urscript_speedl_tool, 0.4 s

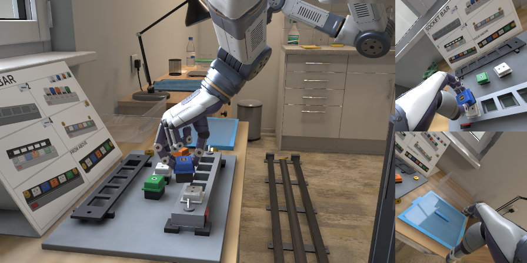R 133 132 1226, 0 100 0, -99 0 14, 96, tips 15 -12 123, 21 106 124, 4 106 125, -13 107 122, -28 104 102. L -25 248 650, 0 100 -1, 100 0 6, 26, tips 15 -26 124, 24 -68 125, 6 -67 125, -10 -43 56, -22 -42 51. Base. Camera 368, 0 28 96, 100 0 0

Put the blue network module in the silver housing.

speedl(in_tool([0.000, 0.000, 0.000, 0.00, 0.00, 0.00]), a=5) # right
rq_move(0) # right
set_thumb([0.000, 0.000, 0.000]) # right
set_index([0.000, 0.000, 0.000]) # right
set_middle([0.000, 0.000, 0.000]) # right
set_ring([0.000, 0.000, 0.000]) # right
set_little([0.000, 0.000, 0.000]) # right
speedl(in_tool([0.077, 0.055, 0.045, 0.01, 0.00, 0.43]), a=5) # left
rq_move(225) # left
set_thumb([0.000, 0.000, 0.000]) # left
set_index([0.000, 0.000, 0.000]) # left
set_middle([0.000, 0.000, 0.000]) # left
set_ring([0.000, 0.000, 0.000]) # left
set_little([0.000, 0.000, 0.000]) # left
set_base([0.000, 0.000, 0.000])
